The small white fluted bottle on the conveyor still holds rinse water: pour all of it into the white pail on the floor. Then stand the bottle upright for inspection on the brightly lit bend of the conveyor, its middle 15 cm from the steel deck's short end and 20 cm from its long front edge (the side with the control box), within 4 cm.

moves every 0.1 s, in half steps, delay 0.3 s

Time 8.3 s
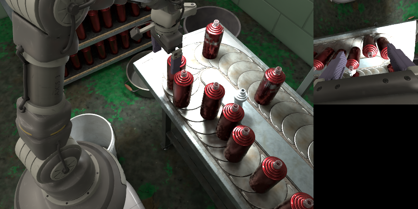C557 R507659396500600500447500585094e462557338

hold
R500498500
Re497506497
Re494514494
Re490524491
Re487532487
Re484538484
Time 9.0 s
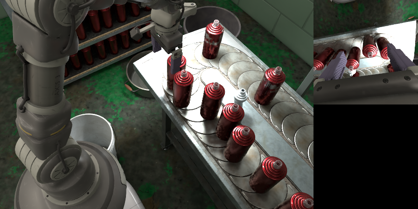C557 R507659396500600500447500585094e462557338

Re484544484
Re485548482
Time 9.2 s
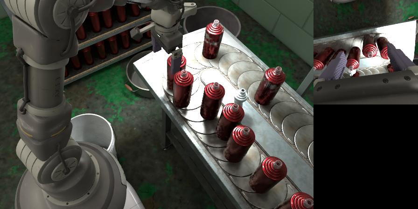C557 R507659396500600500447500585094e461559337

Re484550484
Re486548485
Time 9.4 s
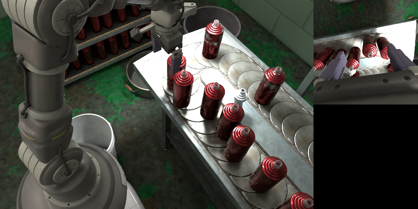C557 R507659396500600500447500585094e460562336

Re487544487
Re490538491
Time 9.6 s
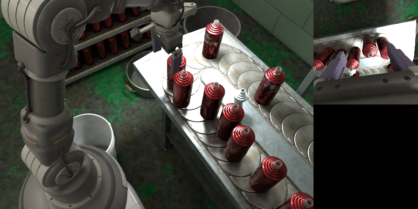C557 R507659396500600500447500585094e459566335

R500500500e494530494
Re496522494
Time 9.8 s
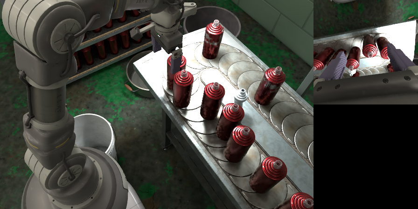C557 R507659396500600500447500585094e458570334

hold
hold
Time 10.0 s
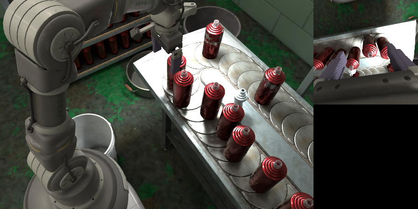C557 R507659396500600500447500585094e457572333

hold
hold
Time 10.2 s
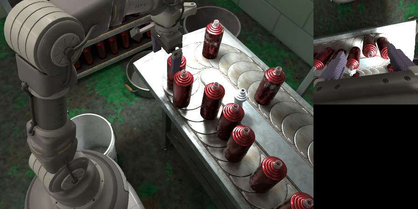C557 R507659396500600500447500585094e457573333

R502502501501502498478
R508504501499506496500
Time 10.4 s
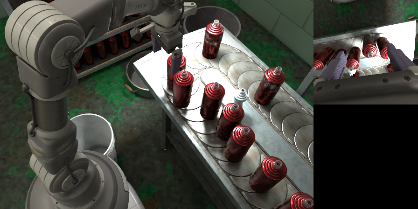C557 R507659396500600500447500585094e457574333

R518508504498512493500
R530512506496520488500
R543516510495528484500
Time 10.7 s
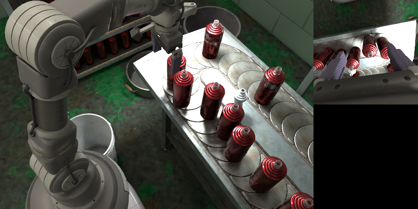C557 R507659396501600500448500585094e457574333

R555518512495536477500
R563520514494542473500
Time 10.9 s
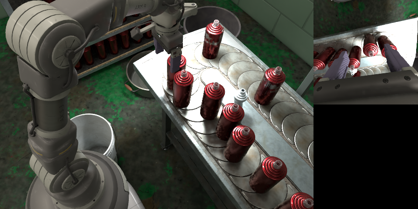C557 R509660397503600499451502587072e458574334

R567522514493544470500
R569524514493546470500
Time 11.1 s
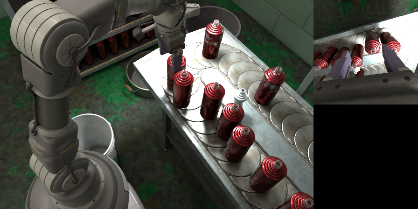C557 R512661397507600497459506591072e459575336

R569524514493546470500
R569524514493546470500
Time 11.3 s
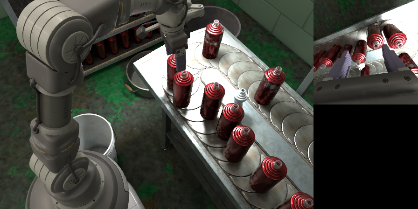C557 R517663399514599495470509595072e460576338

R569522514493546470500
R570522512491546470500
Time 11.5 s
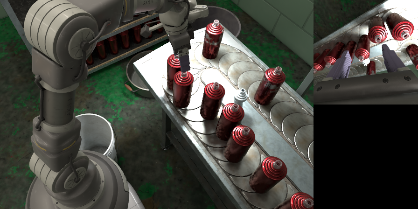C557 R522664400520597491482513597072e462578342

R570522512491546470500
R567522514492546468500
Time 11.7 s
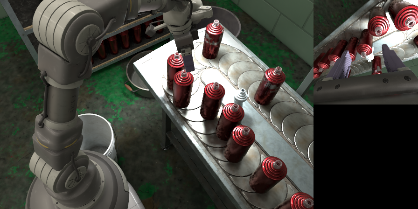C557 R529667401527595485498516599072e464580346

R567522514494546468500
R565522513494546468500
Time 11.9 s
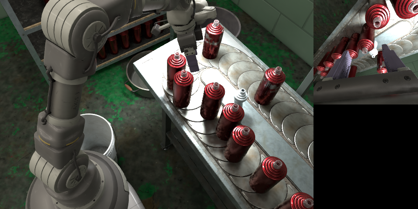C557 R534668402532592479511518598072e466583351

R568522512493546470500
R566522511491546470500
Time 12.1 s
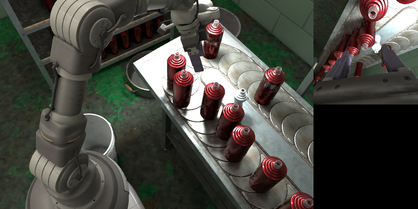C557 R538670403535590475521519596072e467586356

R566522511491546470500
R565522513491546470500
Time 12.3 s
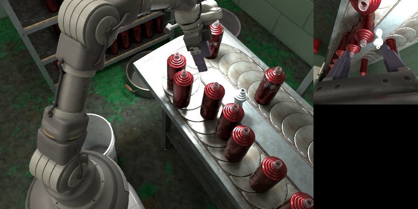C557 R544672404539586467537518591072e469590362

R565526513493546470500
R567536514493544470500
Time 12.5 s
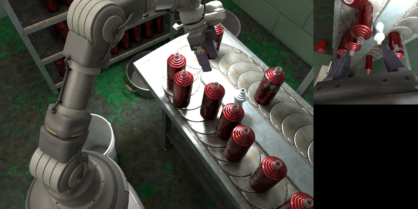C557 R549673405541582461549517586072e471595367

R569548514493544470500
R571566515491544470500
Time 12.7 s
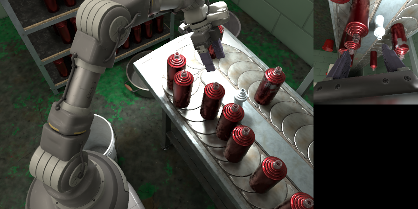C557 R552675406542579456557515581072e473601372

R571578515493542470500
R567584514494538475500
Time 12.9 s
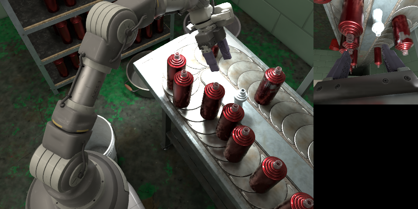C557 R557677407542575450567512573072e477609378

R558580511494532479500
R544564508497522484500
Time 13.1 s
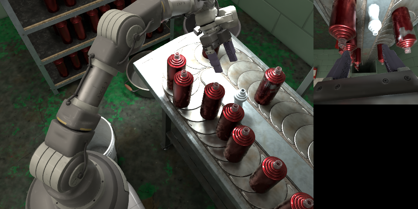C557 R563683408541571443576508565072e481620382

R530548506497516489500
R516528503
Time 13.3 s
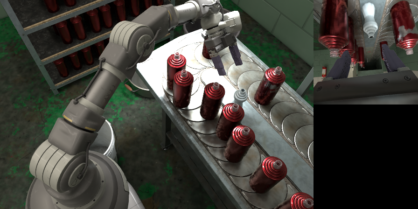C557 R567689409540568438582504557072e487633385

hold
hold
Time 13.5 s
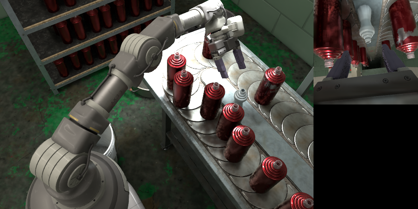C557 R570693410539566436585501553072e491643386

hold
hold
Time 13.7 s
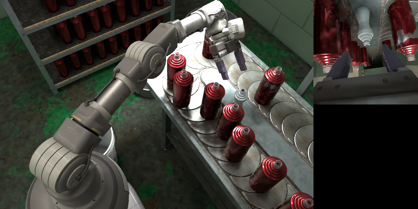C557 R571695410539565435586500551072e492647386

hold
R504504495
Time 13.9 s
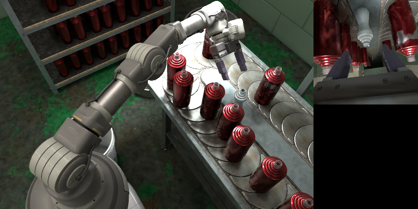C557 R571695410539565435586500551072e492648385

R506514489
R514530477
R519546466498500499500
R525562456
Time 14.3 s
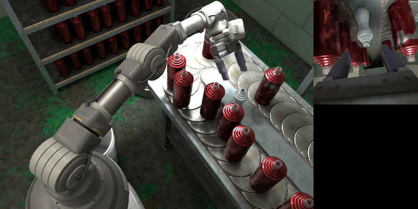C557 R571695410539565435586500551072e492647385

R529572451
R529572451
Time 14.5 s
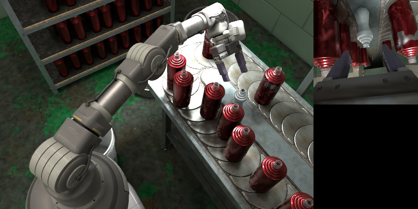C557 R572698408539565435586500551072e493647385

R526566454
R521556463
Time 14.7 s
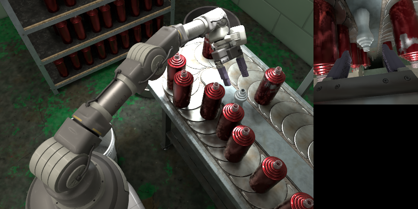C557 R575704404539565434586500551072e493647385

R516544470
R511532478
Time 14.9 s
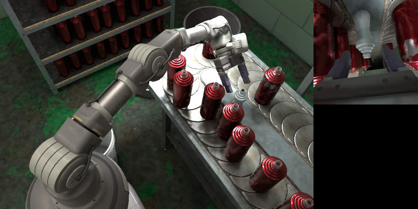C557 R577708401539565434586500551072e494648384

R507520485
hold
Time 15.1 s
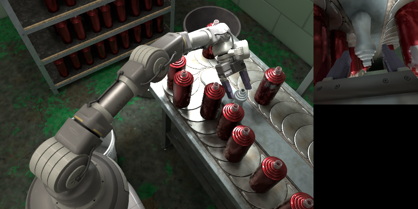C557 R578712399539565434586501551072e495649384

hold
hold
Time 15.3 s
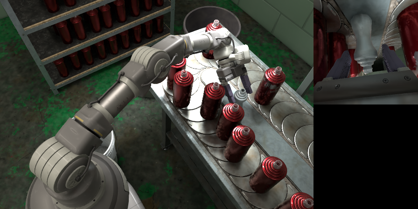C557 R579715397539565434586501551072e496649383

R500500500500500500460
R500500500500500500460
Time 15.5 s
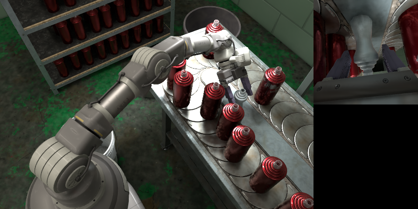C557 R579715396539565434586500551072e496649383

R501500498500500500460
hold
R501500498500500500460
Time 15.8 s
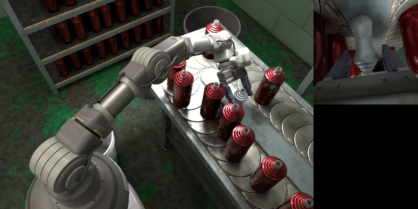C557 R579715396539565434586500551072e496649383

R500500500500500500460
R500500500500500500490
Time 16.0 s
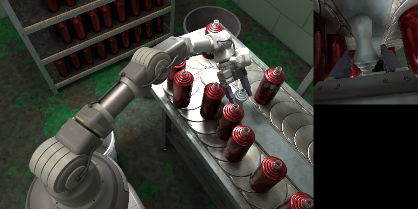C557 R580716396539565434586500551048e496649383

R500500500500500500490
R500500500500500500490
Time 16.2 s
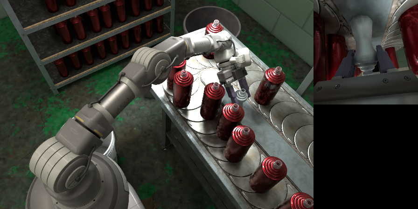C557 R580716396539565434586500551048e496650383

hold
hold
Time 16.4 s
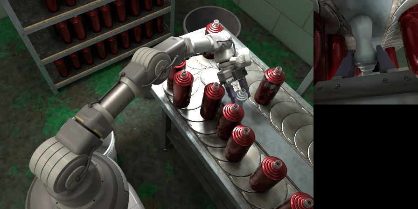C557 R580716396539565434586500551048e496650383

hold
hold
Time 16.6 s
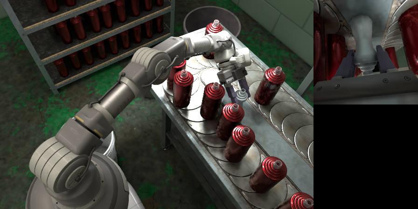C557 R580716396539565434586500551048e496650383

R497494501
R497488501
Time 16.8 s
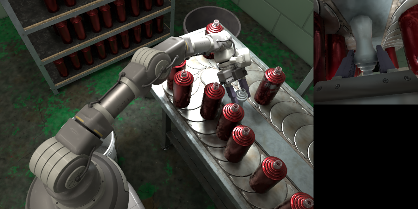C557 R580716396539565434586500551048e496650383

R496468505
R493446508501498498500
R490418511503494499500
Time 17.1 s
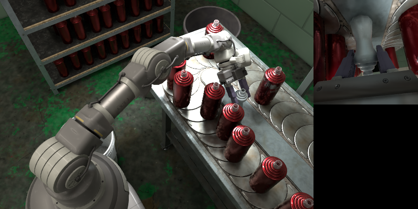C557 R580716396539565434586500551048e496649383

R487392513503490499500
R486370512500482500500
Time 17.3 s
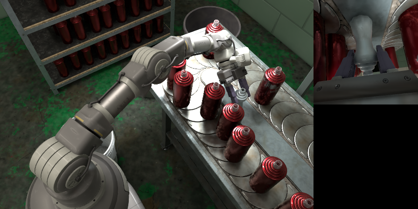C557 R579714397539565434586500551048e495647383

R484358511500474500500
R480352510500466500500
